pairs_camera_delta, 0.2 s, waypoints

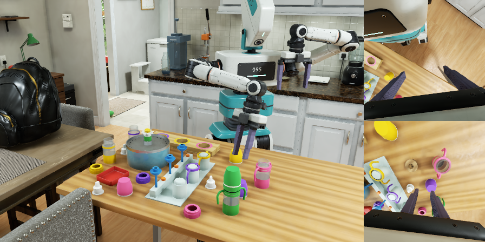R 226 127 1333, -20 97 16, 64 26 -73, 40. L 531 -168 1664, 0 94 34, 97 -8 22, 128. Base. Camera 715, 0 -94 -33

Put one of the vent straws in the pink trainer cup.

R: position x=-59 y=-1 z=-9 rotation rx=+0.2 ry=+0.0 rz=+0.2 | L: position x=+0 y=+0 z=+0 | base forward=+0 left=+0 turn_left=+0.0
